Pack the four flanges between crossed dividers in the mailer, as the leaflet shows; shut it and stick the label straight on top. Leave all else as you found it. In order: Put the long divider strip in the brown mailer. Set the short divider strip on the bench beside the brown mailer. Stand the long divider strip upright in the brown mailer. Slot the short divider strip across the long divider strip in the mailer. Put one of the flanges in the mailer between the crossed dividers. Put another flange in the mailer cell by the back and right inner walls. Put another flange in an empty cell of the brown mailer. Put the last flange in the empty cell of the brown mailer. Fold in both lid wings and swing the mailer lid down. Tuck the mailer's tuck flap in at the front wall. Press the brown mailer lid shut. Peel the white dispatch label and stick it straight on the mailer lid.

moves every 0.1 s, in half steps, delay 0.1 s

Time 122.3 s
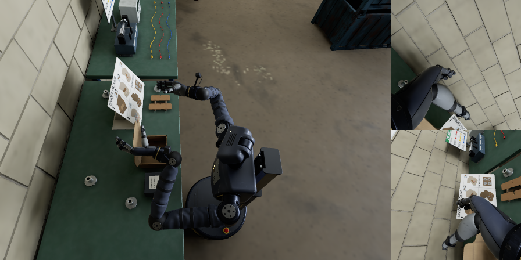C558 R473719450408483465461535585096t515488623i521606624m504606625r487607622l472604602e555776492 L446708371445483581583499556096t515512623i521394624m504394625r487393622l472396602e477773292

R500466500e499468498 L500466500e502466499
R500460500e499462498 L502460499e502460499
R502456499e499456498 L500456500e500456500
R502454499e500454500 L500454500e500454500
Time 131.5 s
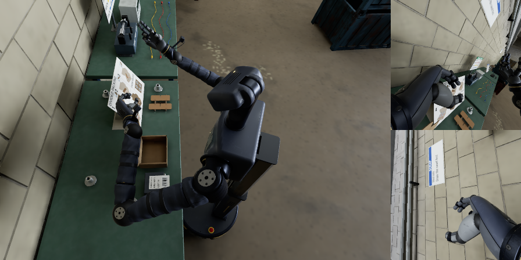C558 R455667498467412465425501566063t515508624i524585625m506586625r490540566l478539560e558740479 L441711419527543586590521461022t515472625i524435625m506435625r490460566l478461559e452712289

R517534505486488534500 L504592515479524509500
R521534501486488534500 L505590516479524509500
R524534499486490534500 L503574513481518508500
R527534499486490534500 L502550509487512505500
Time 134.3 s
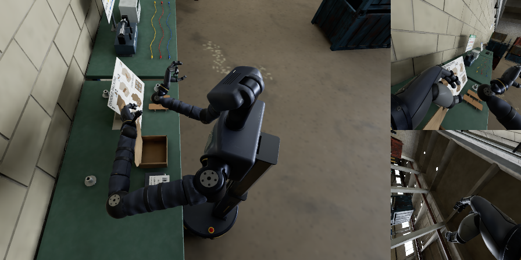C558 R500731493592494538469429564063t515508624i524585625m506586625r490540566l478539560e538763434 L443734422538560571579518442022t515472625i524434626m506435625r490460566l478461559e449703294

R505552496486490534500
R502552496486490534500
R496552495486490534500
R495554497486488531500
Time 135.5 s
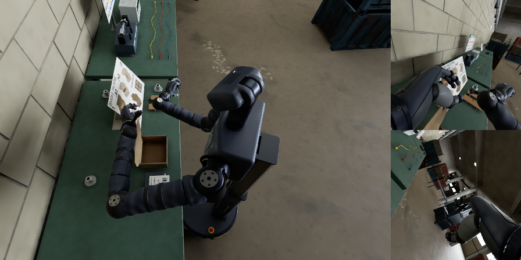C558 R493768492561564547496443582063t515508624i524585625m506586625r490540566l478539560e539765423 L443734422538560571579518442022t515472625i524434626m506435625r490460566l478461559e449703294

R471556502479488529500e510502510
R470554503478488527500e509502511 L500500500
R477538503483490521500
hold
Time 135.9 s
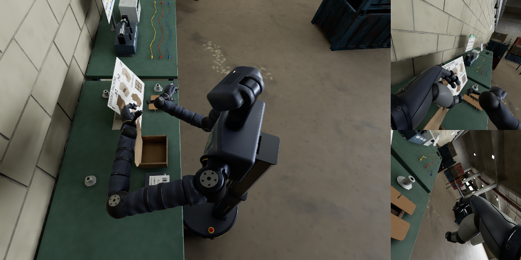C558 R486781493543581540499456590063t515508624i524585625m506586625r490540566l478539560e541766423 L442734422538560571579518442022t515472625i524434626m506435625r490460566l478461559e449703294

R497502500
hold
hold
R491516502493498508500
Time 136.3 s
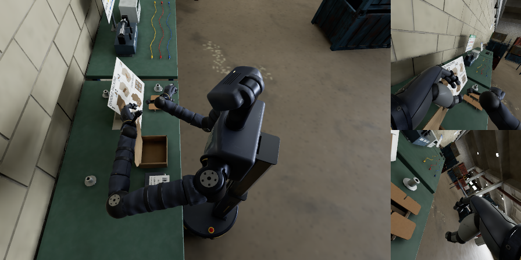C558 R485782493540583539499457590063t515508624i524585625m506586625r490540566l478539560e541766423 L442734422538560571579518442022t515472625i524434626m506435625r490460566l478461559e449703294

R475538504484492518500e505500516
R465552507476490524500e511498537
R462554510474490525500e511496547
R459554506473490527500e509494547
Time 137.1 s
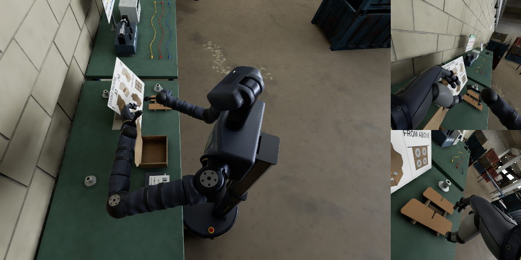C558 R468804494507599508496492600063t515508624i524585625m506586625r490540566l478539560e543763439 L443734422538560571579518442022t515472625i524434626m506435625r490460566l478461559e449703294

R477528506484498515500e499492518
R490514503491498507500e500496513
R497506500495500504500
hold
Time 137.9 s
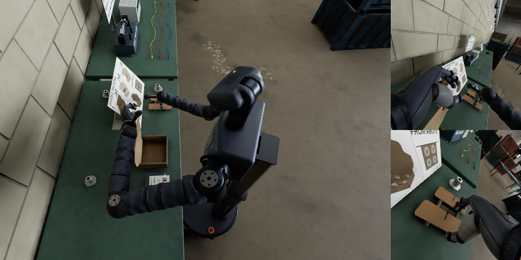C558 R464811494500600500495500600063t515508624i524585625m506586625r490540566l478539560e542762441 L443734422538560571579518442022t515472625i524434626m506435625r490460566l478461559e449703294

R502536499
R500528500
R500518500
hold
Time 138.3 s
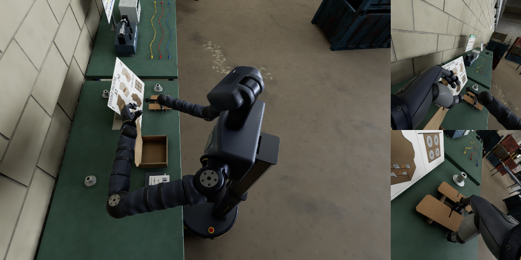C558 R465817495500600500495500600062t515508624i524585625m506585625r490540566l478539560e542762441 L443734422538560571579518442022t515472625i524434626m506435625r490460566l478461559e449703294

hold
Rm501500501
hold
R502506499t500504500i500496500m501496501 Lt500499500i500501500
Rt500505500i500495500m501495500
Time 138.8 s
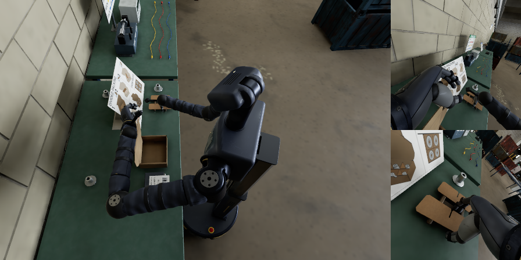C558 R465817495500600501495499600062t515508624i524585625m506585625r490540566l478539560e542762441 L443734422538560571579518442022t515472625i524434626m506435625r490460566l478461559e449703294

Rt500505500i500495500
Rt500505500i500495500m500495500 Li500501500
Rt500504500i500495500m500496500
Rt500504500m500496500
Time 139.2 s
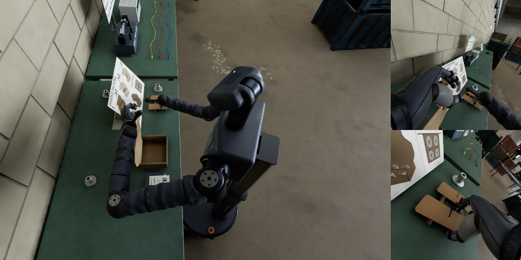C558 R465817495499600501495499600051t515514624i524580625m507580625r490540566l478539560e542762441 L443734422538560571579518442021t515471625i524436626m506435625r490460566l478461559e449703294

Ri500499500m500499500
Rt500507499i500498500m500498500r500500497l501500498
Rt500510499i500497500m500497500
R502500499r500500497l501501497
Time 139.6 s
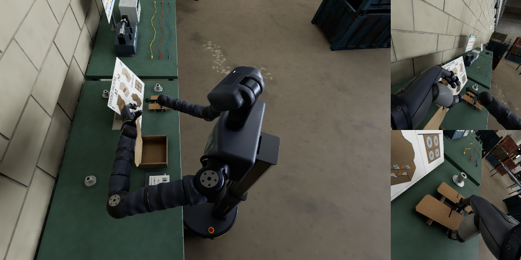C558 R465817495499600501495499600049t515515624i524579625m507579625r490540565l479539559e542762441 L443734422538560571579518442021t515471625i524436626m506435625r490460566l478461559e449703294

R502490499t500510499i500494499m500494499r500500497
R500464497502498499500r500500497l501500497
R501440494506496501500m499493499r500500497l500500498
R500436484514490502500t501510499r500500497l500500498
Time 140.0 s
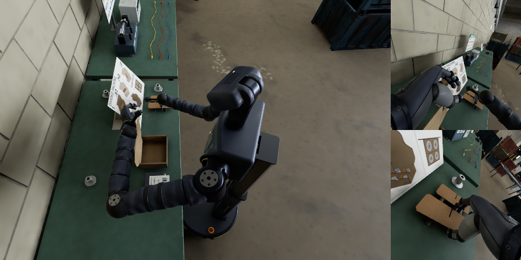C558 R464812494500600501494499600048t515516624i524578625m507579625r490540561l479540555e543763440 L442734422538560571579518442021t515471625i524436626m506435625r490460566l478461559e449703294

R501444476522486503500i499495500l500500498
R499452470528482503500r500501497l500501498
R498456468531480507500
R498460468531480507500e543506499
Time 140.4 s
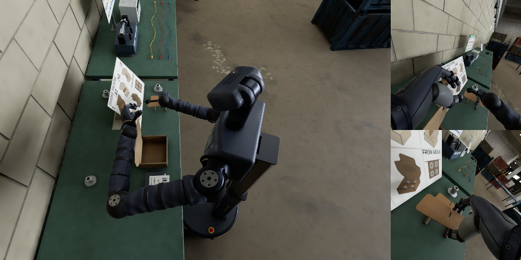C558 R464801490496598518483481597048t515515624i524578625m506578625r490541558l478540553e549764439 L443734422538560571579518442021t515471625i524436626m506435625r490460566l478461559e449703294

R500460467532482505500r500501498l500501498e538504503
R500460467532482505500
R500462464529480505500
R498462466529480505500r499502499
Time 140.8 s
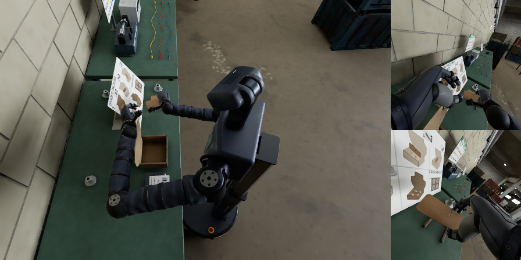C558 R464790482487590541470457585048t515515624i523578625m506578625r490542556l478541551e559766439 L443734422538560571579518442021t515471625i524436626m506435625r490460566l478461559e449703294

R497462464532482505500
R499464463532482505500
R499462463529482505500
R500462464529480505500
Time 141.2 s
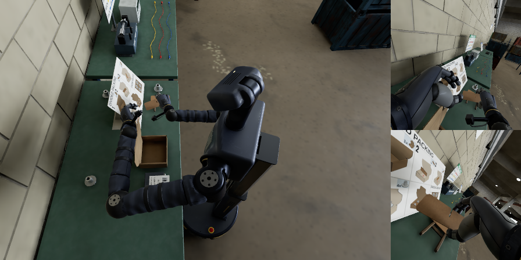C558 R463782475477578558461438568048t516515624i523578625m506578625r490543556l478542551e565766440 L442734422538560571579518442021t515471625i524436626m506435625r490460566l478461559e449703294

R499462463532480505500
R499462463532480505500
R499460463532482505500e516492520
R498458461532482505500
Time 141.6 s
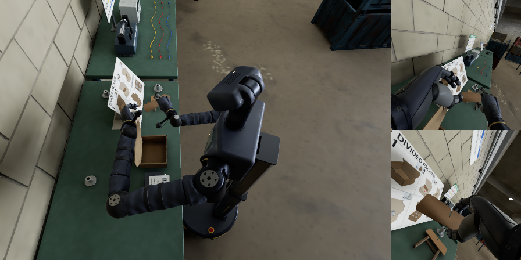C558 R463774468466564569456424548048t516515624i523578625m506578625r490543556l478542551e569765442 L443734422538560571579518442021t515471625i524436626m506435625r490460566l478461559e449703294

R499458463534482504500
R499458463534482504500
R497458464532480505500
R497458464532480505500
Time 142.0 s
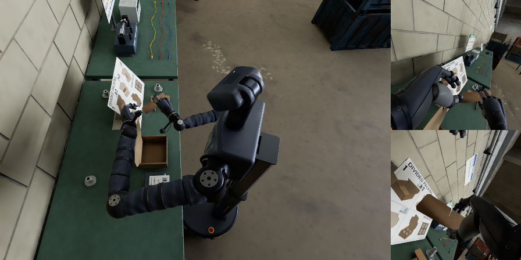C558 R462764460454544577454414522048t516515624i523578625m506578625r490543556l478542551e571763446 L442734422538560571579518442021t515471625i524436626m506435625r490460566l478461559e449703294

R497458464532482505500
R496456465532482505500
R496456465531482504500
R496456465534482504500
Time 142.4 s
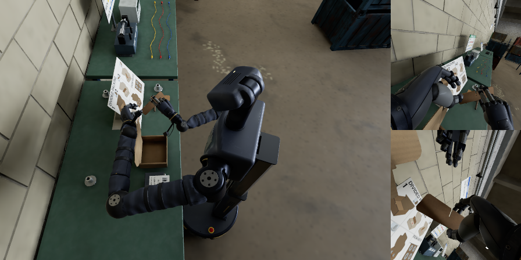C558 R461754453442524578456410495048t516515624i523578625m506578625r490543556l478542551e572761451 L443734422538560571579518442021t515471625i524436626m506435625r490460566l478461559e449703294

R495456468534482504500
R495456468532482505500t499510499m501495499
R494456467532482505500
R493456468531482504500
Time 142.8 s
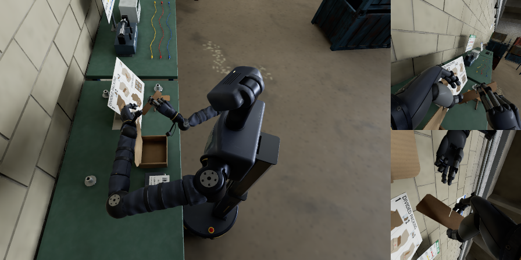C558 R459744445432503573461414468048t515515624i523578625m506578625r490543556l478542551e572757458 L443734422538560571579518442021t515471625i524436626m506435625r490460566l478461559e449703294

R492458471531482504500
R496468478525486503500
R498478484515490503500
hold
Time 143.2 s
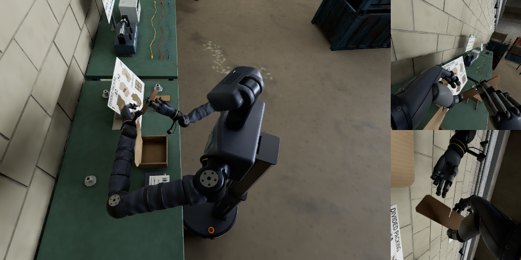C558 R458735439424487564469422446048t514515624i524578625m507578625r490543556l478542551e570753465 L442734422538560571579518442021t515471625i524436626m506435625r490460566l478461559e449703294

R500496497503498500500t501511499
hold
hold
L506512511502500496500t500496500i500503500m500504500
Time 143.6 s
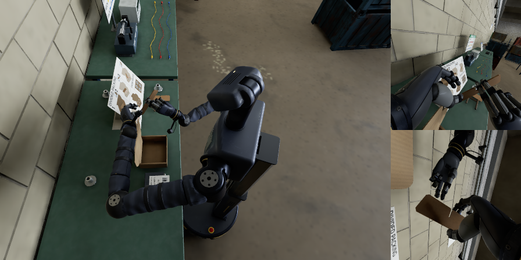C558 R458734439424486563469422445048t515515625i524578625m507578625r490543556l478542551e570752466 L443734422538560571579518442021t515471625i524436626m506435625r490460566l478461559e449703294

L510524520503500490500t500495499i500503499m500502499
L514528525t500497500i500503500m500503500
L514524525502500496500t500497499i500502499m500501499
Rt502511499m499494499 L514520522t500494498i499503499m500503499r500500498l501500498
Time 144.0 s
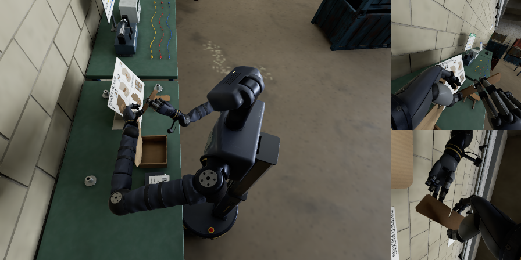C558 R458734439424486563469422445048t515515625i524578625m507578625r490543556l478542551e570752466 L445738426541557571580515442014t515467624i524439625m506438625r490460566l478461559e449707297

L510514515t500499500i500501500m501500500r500500499l501500500
L505506509t500496499i500502500m500502500r500500499l500500499
Lt500494498i500503499m500503499r500500497l500500498
Lt500503501i500499501m500500501r500500501l500500501
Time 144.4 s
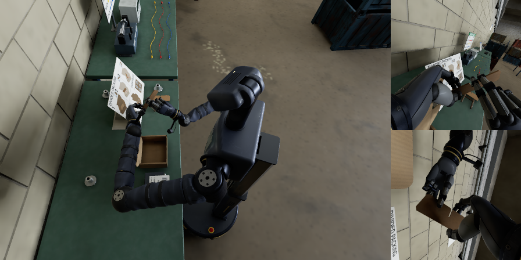C558 R458734439424486563469422445048t516515625i523578625m506578625r490543556l478542551e570752466 L447740429541556572580515442009t515464623i523441625m506440625r490460565l479461558e450712301

Li500497501
Lt500502502i500501501m500502501
Lt500497501i500505500m500505500
Lt500495500
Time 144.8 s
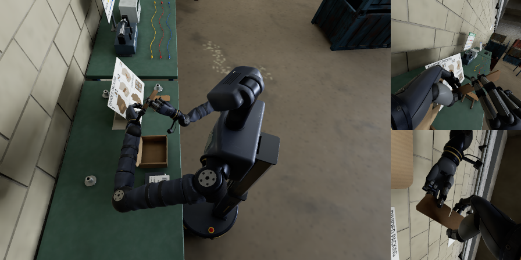C558 R458734439424486563469422445048t516515625i523578626m506578625r490543556l478542551e570752466 L446741429541556572580515442007t515464625i523442626m506442625r490460566l479461559e450712301

Lt500494500i500506500m500505500
Lt500494500i500505500m500505500
Lt500499500i500501500m500501500
Lt500494497i499502498m500502498r500500499l500500499
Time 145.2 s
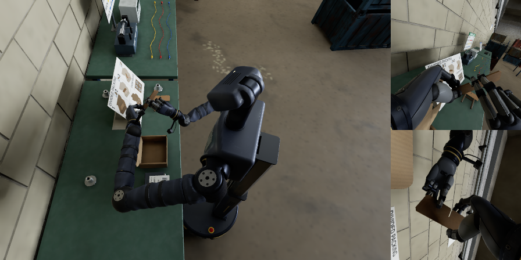C558 R458734439424486563469422445048t516515625i523578626m506578625r490543556l478542551e570752466 L446741429541556572580515442000t515462626i524447626m506446626r490460566l479461559e450712301

Lt501489495i499504498m500504497r500500497l500500497
Lt501486495i499505498m499505497l501500497
Rt499508499i500496500m500496499 Lt501488496i499505498r500500497
Rt500503500i500499500m500499500 Lt501488496i499506498m499506497r500500497l501499498
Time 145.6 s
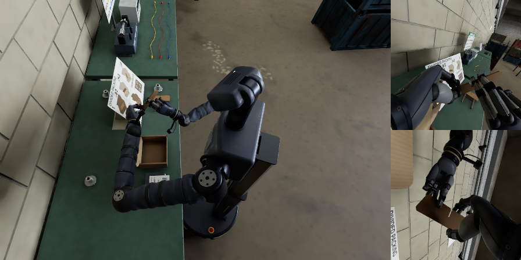C558 R458734439424486563469422445048t516515625i523578626m506578625r490543556l478542551e570752466 L447741429541556572580515442000t515460624i524447625m506446625r490460563l479461557e450712301

Rt500499500i500501500m500501500 Ll501499498
Rt500498500i500502500m500502500 Lr500500497l500500498
Rt500497500i500503500m500503500 Lr500500497l500500498
Rt500496500i500504500m500504500
Rt499495500i500505500m500505500r500498504l500499504 Lr500499497l500499498
